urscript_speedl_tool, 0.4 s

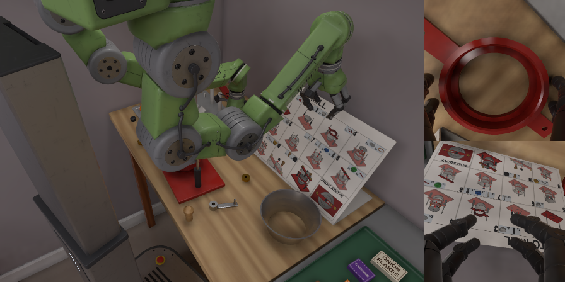R 316 491 720, 22 95 23, -73 0 69, 44, tips 19 -31 147, 18 29 146, -18 29 147, -18 -29 147. L 92 777 994, 0 100 0, 35 0 94, 126, tips 18 82 142, 18 -84 140, -18 -84 140, -18 84 141. Base. Camera 794, 0 65 76, 100 0 0

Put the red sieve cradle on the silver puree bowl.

speedl(in_tool([0.000, 0.000, 0.000, 0.00, 0.00, 0.00]), a=5) # right
rq_move(167) # right
set_thumb([0.000, 0.000, 0.000]) # right
set_index([0.000, 0.000, 0.000]) # right
set_middle([0.000, 0.000, 0.000]) # right
set_ring([0.000, 0.000, 0.000]) # right
speedl(in_tool([0.000, 0.000, 0.000, 0.00, 0.00, 0.00]), a=5) # left
rq_move(17) # left
set_thumb([0.000, -0.001, -0.002]) # left
set_index([0.000, 0.031, 0.006]) # left
set_middle([0.000, 0.018, 0.006]) # left
set_ring([0.000, -0.029, 0.006]) # left
set_base([0.000, 0.000, 0.000])
